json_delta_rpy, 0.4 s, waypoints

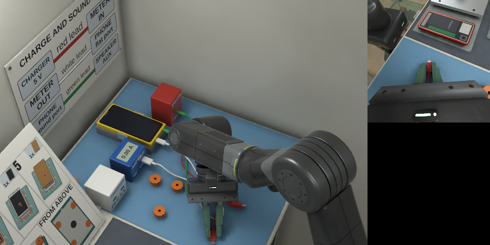R 449 -212 17, -23 61 -76, 93 36 0, 14. Camera 321 405 1089, 20 -63 -75, -95 -31 0

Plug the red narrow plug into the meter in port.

{"arm": {"position": {"x": -0.3, "y": -0.3, "z": 0.2}, "grip": 0.00}}
